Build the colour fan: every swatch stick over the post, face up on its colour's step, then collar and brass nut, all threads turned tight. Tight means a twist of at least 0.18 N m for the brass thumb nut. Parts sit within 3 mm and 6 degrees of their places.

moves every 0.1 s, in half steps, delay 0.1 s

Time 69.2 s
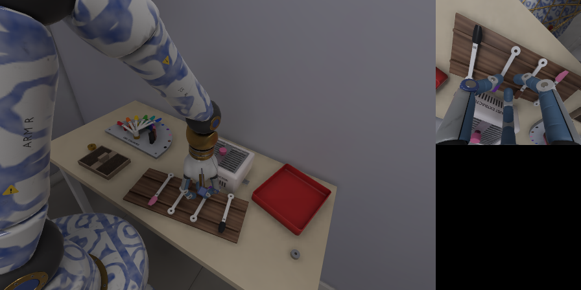C540 R499623348500600500408500540022t500481647i516510647m484509647e461499306

R502534496
R500516497500500500500
R500504500
hold
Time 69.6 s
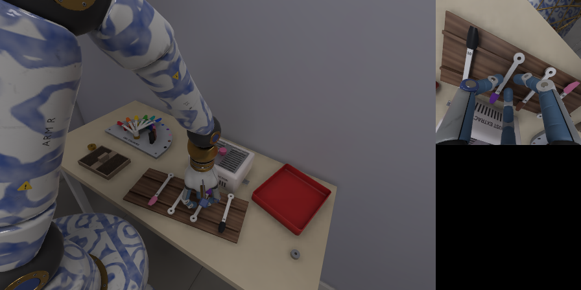C540 R499629347500600500408500539022t500481647i516510647m484509647e465501311

hold
R498508501
R498516501500498500500
R500520503
R500518500500498500500
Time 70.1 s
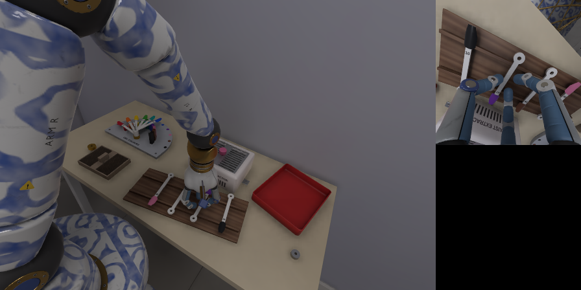C540 R499631347500600500408500539022t500481647i516510647m484509647e466502312

R500514500
R500508500
hold
R500500500
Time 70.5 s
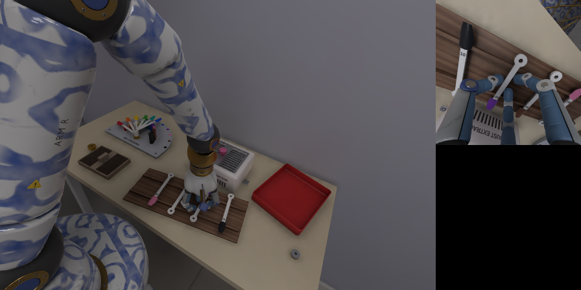C540 R499634347500600500407500538022t500481647i516510647m484509647e468503314

Rt500503500i498498500m502499500
Rt500505500i496497500m504498500
Rt500505500m504498500
Rt500505500i496498500m504497500
Rt500502499i497498499m503498499
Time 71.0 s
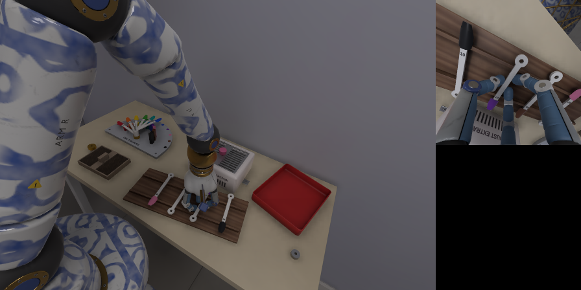C540 R499634347500600500407500538015t500485647i514508647m486508647e468503314

Rt500503498i496497498m503497498
R500498500
R500486500t500506498i496496498m504497498
R498470501t500505498i496497498m504497498
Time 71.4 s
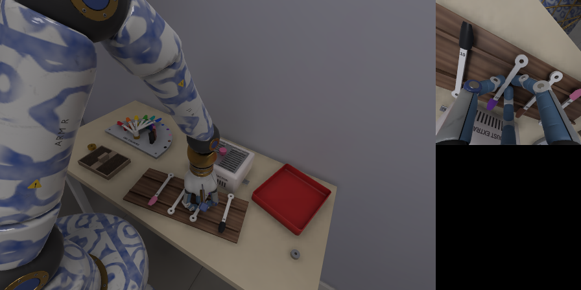C540 R499634347500600500407500538012t500485647i511507646m488507646e468503314

R497442502500504500500
R493420510500508500500
R479412529500512500500
R465420551500516500500
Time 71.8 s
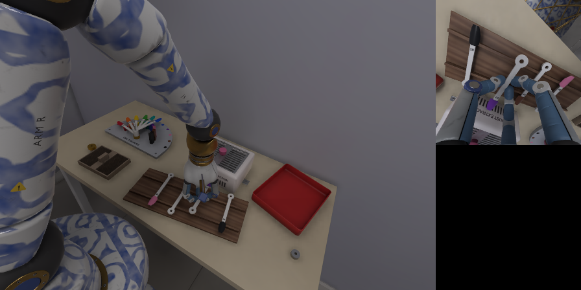C540 R498623348500600500408500540010t500486647i510507646m490507646e462499308

R452446571500516500500
R441472583500516500500
R437490591501518502500
R435496592501518502500
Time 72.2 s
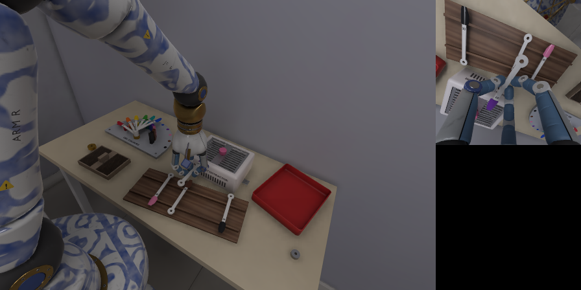C540 R489611361501600500413501550010t500486647i510507646m490507646e455497307

R437500591501518502500
R437500591500518500500
R437500591501516502500
R435500592501516502500e480526558
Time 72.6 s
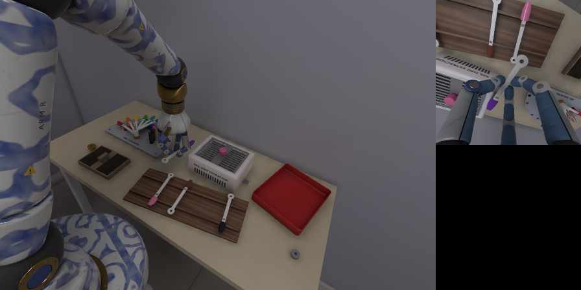C540 R476610380500600499421501561010t500486647i510507646m490507646e454501317

R436500589503518500500
R434500591502518499500
R437500591502516499500
R437500591503516500500
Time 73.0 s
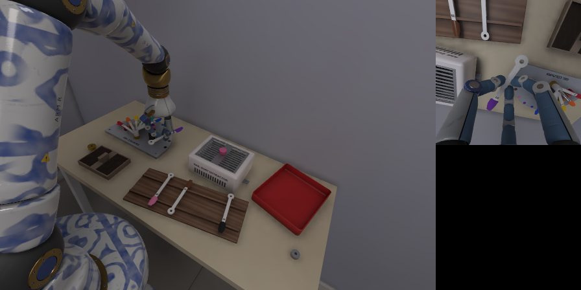C540 R462610399500600499429501571010t500486647i510507646m490507646e449507330

R437500591503518500500
R437498588503518500500
R441500586501516502500
R447502577501514502500
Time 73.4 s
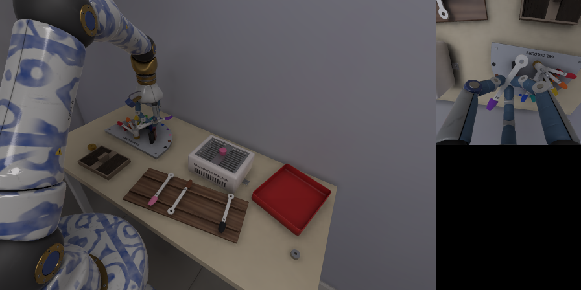C540 R449610418500600499439501579010t500486647i510507646m490507646e444517343

R460512555503510500500
R475518535503506500500
R489516515
R499512506
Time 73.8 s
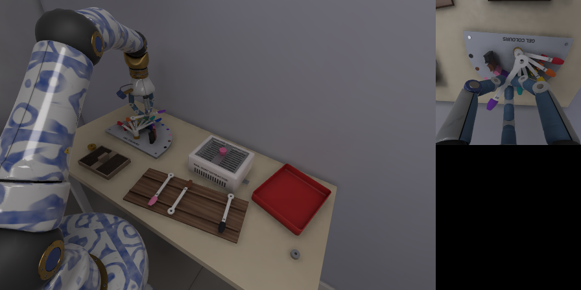C540 R440612430500600499445500583010t500486647i510507646m490507646e440528352

hold
R502502499
R500502500
hold
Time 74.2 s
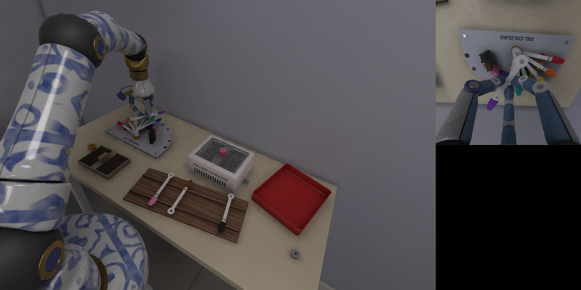C540 R440614431500600500445500584010t500486647i510507646m490507646e440529353

hold
hold
R502502499500500497500
R502506499499500496500
R502508499
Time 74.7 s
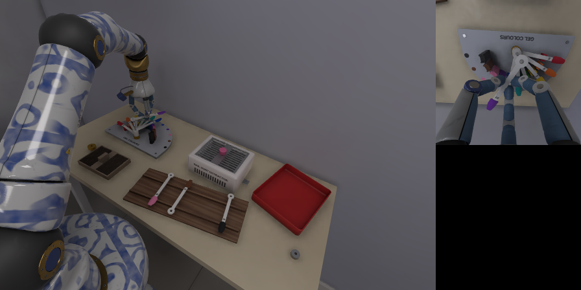C540 R440615431500600500445500584010t500486647i510507646m490507646e440529353

R502508499
R502508499
R500510500
hold
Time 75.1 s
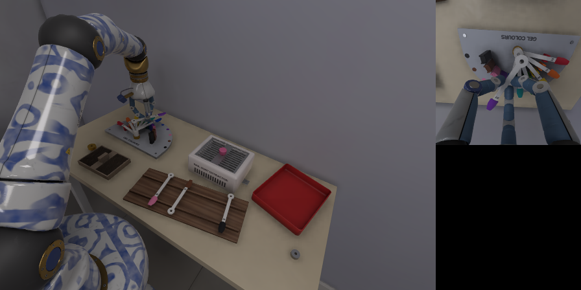C540 R440616431501600500445501584010t500486647i510507646m490507646e440530353

hold
hold
hold
hold
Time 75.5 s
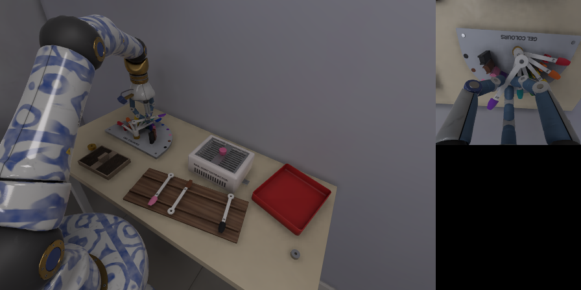C540 R440617431501600500445501584010t500486647i509507646m490507646e440530353

R499510498
R499522498
R500528500
R500528500500500497500t500504499i499498499m501498499
R500522500t500501500i499499500m500499500
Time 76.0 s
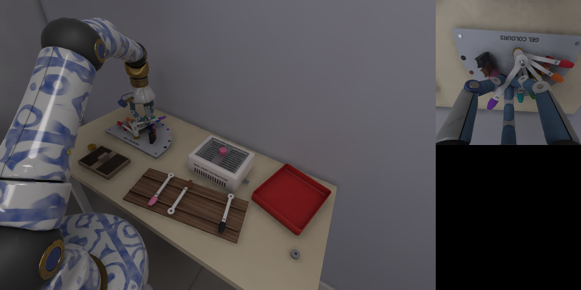C540 R440621431501600500445501584010t500486647i509507646m490507646e440531354

R500512500500500500500t500499500i501500500m499500500
R500504500i501501500m499501500
Rt500498499i502501500m498501500
Rt500498500i503501500m497501500
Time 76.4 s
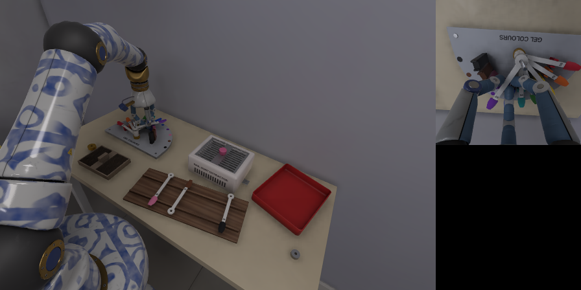C540 R440624431502600500445502584012t500484647i510508646m489508646e440532355

Rt500495500i506503500m495503500
Rt500496500i506502500m495502500
Rm496501501
Rm497500501
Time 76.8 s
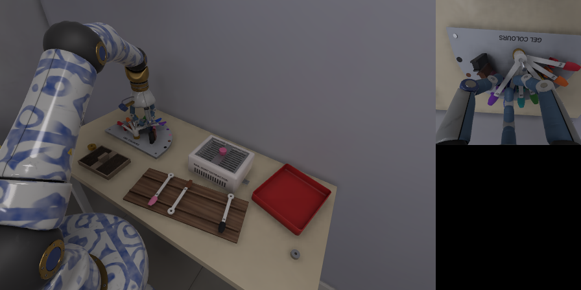C540 R440624431502600500445501584022t500480647i515510646m485510646e439532355

R502496499i502500501
R502484499
R502468496500506500500t500502500i499499500m501499500
R507446483500530500500t500504498i496498498m504497498
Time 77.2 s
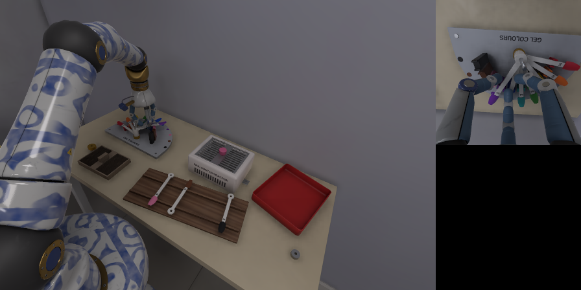C540 R440623431502600500445501584026t500479647i518511647m483510647e440532354

R515430462500556500500t500502500i498499500m501500500
R528444432501576502500
R539474409501586502500i501500501m499501501e492426433
R544492396500590500500
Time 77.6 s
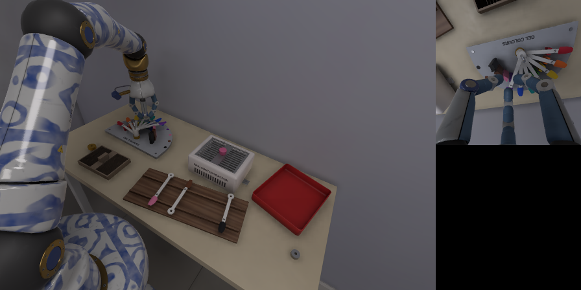C540 R443611423502600500477501597021t500481647i516509646m484509646e439521346

R544498393498590501500
R546500392498590501500
R546500392500590500500
R543500391500590500500
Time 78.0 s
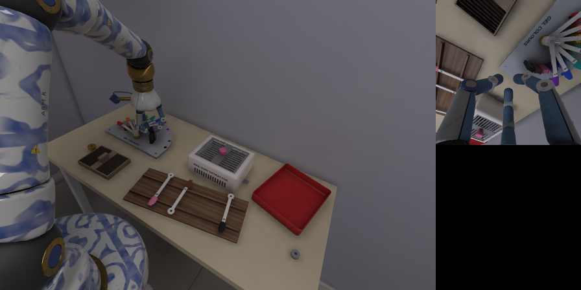C540 R452611401500600499540500592022t500481647i516509647m484510647e438508332

R544500393500590500500
R544502393498590501500
R544508396498590501500
R540530401500590500500
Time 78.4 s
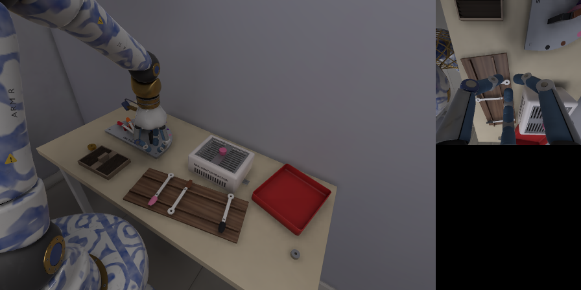C540 R461611379500600500587500549022t500481647i516509647m484510647e439500317

R535552414499588498500
R524570441499580498500
R514572471500566500500
R506556488500544500500
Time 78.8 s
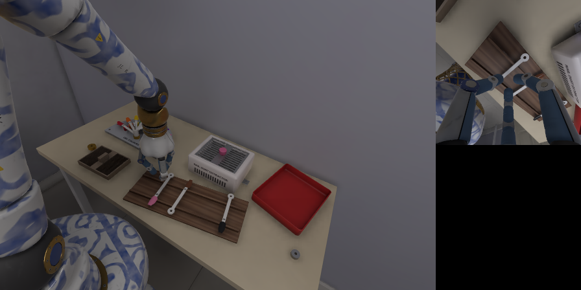C540 R468620362500600500599500488022t500481647i516509647m484510647e441498313

R504536495499524498500
R500516497
hold
hold
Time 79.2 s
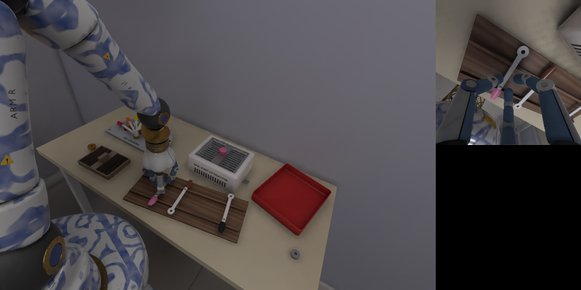C540 R469629360500600500594500467022t500481647i516509647m484510647e440501320

hold
R501508502
R503516500
R503522500e501510522
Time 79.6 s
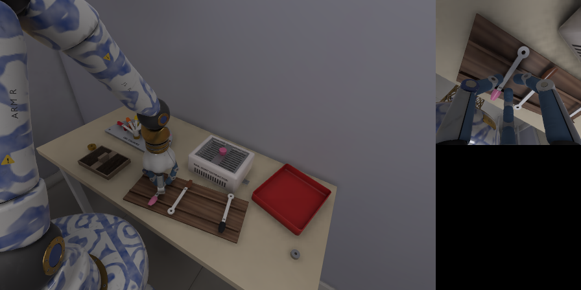C540 R470630360500600500595500467022t500481647i516509647m484510647e441501320

R500520500e499510520
R500514500e500508514
R500508500t500503500i497499500m503498500e502504506
Rt500506500i495498500m504497500e502502503
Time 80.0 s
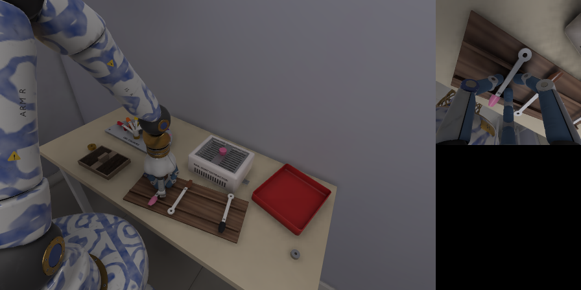C540 R470634360500600500595500467021t500481647i516509647m484510647e441503324

Ri496498500m505497500
Rm503498500
Rt500503498i496497498m504497498
Rm503497497
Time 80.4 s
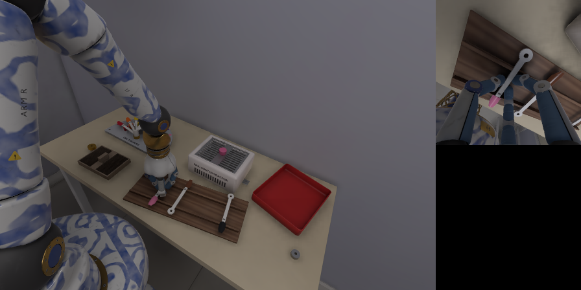C540 R470634360500600500595500467014t500485647i513508647m487508647e441503325

R500498500t500506498i495496498m505496498
R500484500i497497499m503497499
R500466500501498502500
R499436506501480502500
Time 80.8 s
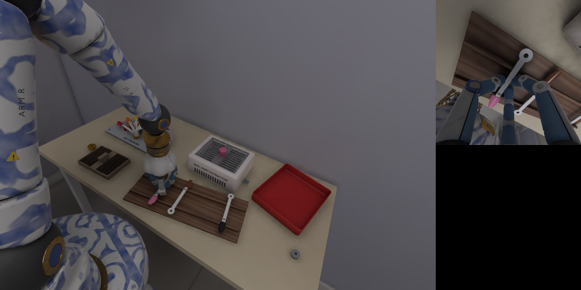C540 R470632360500600500595500467011t500486647i510508646m489507647e441503324

R495414513500458500500i498496498m502496498
R485410538499434498500
R476422566499420498500
R469450591497412500500
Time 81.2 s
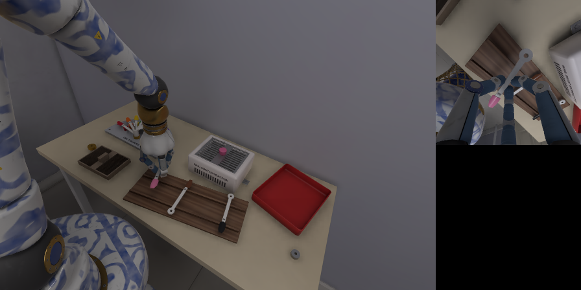C540 R468615366500600501600500502010t500486648i510507646m489507646e440498312

R463476604498412501500i499496499m501496499
R458494610500410500500
R456498612500410500500
R458500610500412500500
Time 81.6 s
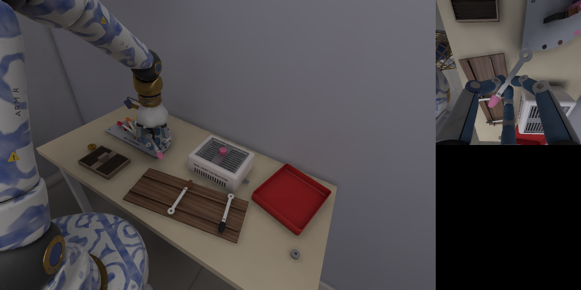C540 R460610387500600500579500561011t500486648i511507646m489507646e439501321

R461502611501414502500e496546571
R460502609501412502500
R459500608503412500500
R462500605503416500500
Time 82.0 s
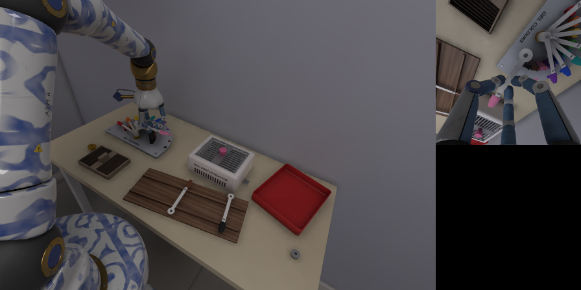C540 R451610410500600499528501596011t500486648i511507646m489507647e438511336

R465502596503424500500
R473512573500440500500
R482520544500460500500
R492518520503480500500
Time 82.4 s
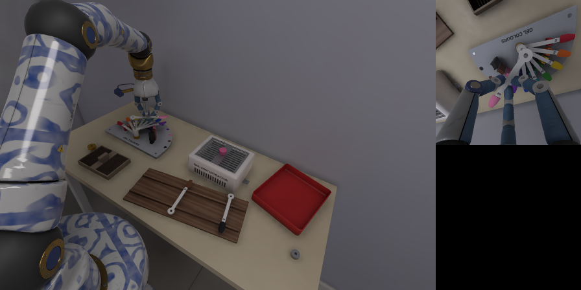C540 R445612427500600499480501598011t500486648i511507646m489507647e440524349

R497510507
R500504500
R500504500
hold
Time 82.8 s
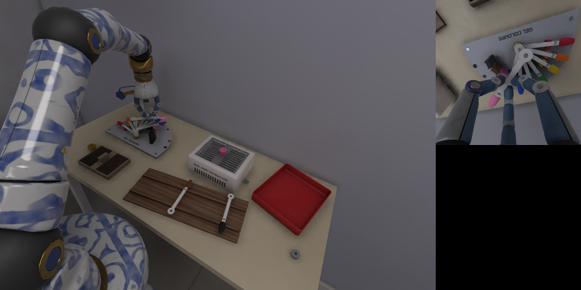C540 R444614429500600500474500597011t500486648i511507646m489507647e440527351

R502500499
hold
hold
R502502499500498500500
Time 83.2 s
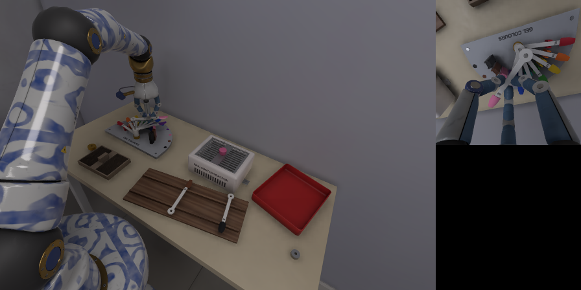C540 R444614429500600500474500597011t500486648i511507646m489507647e440527351

R503506498500496500500
R503508498
R502508499
R500508500
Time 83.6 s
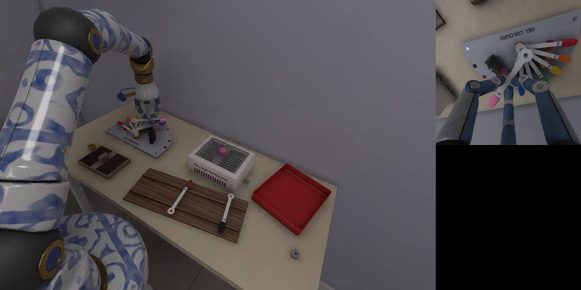C540 R444616428500600500473500596011t500486648i511507646m489507647e440527351

R500508500
R500506500
hold
hold
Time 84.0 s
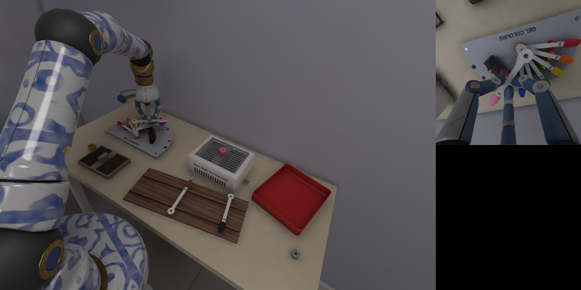C540 R444617428500600500473500596011t500486648i511507646m489507647e440527351

hold
R499500498
R497500500
hold
R500502500
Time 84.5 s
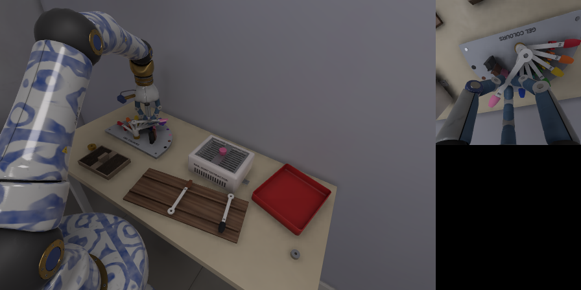C540 R444617428500600500473500596011t500486648i511507646m489507647e440527351

hold
hold
hold
R500506500498502497500
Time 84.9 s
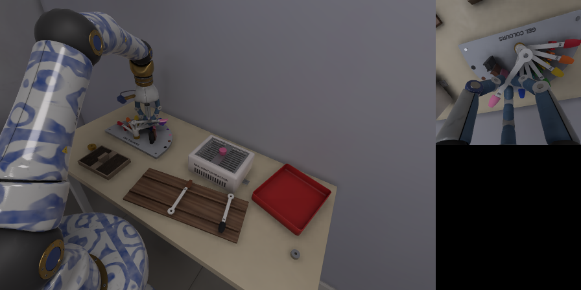C540 R444617428500600500473500596011t500486648i511507646m489507647e440527351

R500514500498502494500
R500520500498502494500
R499520498498502497500t500504498i500497499m501497499
R500516500t500502500i500499500m500499500
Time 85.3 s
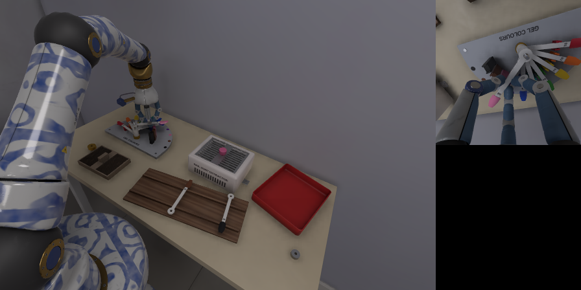C540 R444620428503600499474502597011t500486648i511507646m489507647e439529352

R500510500t500499500i501500500m499500500
Rt500499500i501501500m499501500
Rt500498499i502501500m498501500
R500500500t500498499i503501500m497501500
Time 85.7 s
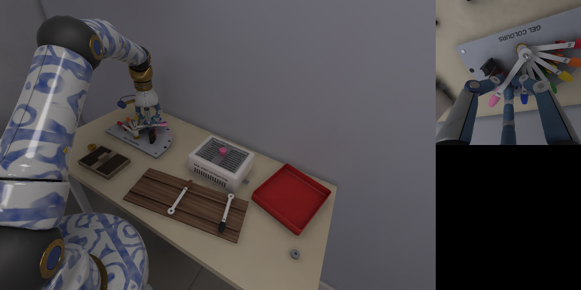C540 R444622428503600498474503597014t500484648i512508646m488508647e439530353

Rt500495499i505503500m495503500
Ri505502500m495503500
Rm496502500
R500496500
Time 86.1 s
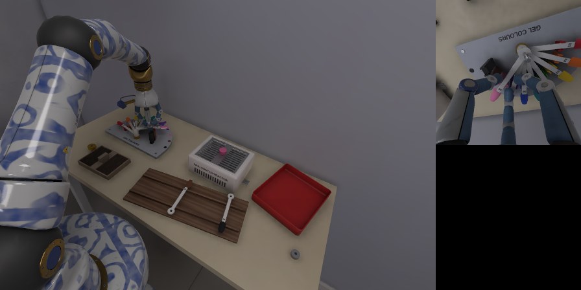C540 R444623428503600498474503597024t500479647i516510646m483510647e439530353

R500486500
R502470496500498500500t500501500m500499500
R509448481500490500500t500504498i496497498m505497498
R518438460500480500500t500502500i499499500m501499500
